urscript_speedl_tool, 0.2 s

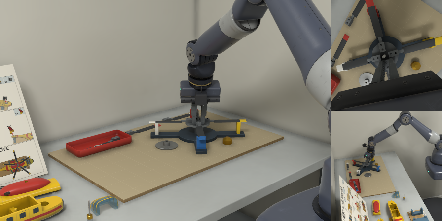R 94 462 1343, -1 96 28, 100 0 3, 13. Base. Camera 533, 0 31 95, 100 1 0

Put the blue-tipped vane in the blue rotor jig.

speedl(in_tool([0.007, -0.002, -0.008, 0.00, 0.00, 0.00]), a=5)
rq_move(255)
set_base([0.000, 0.000, 0.00])
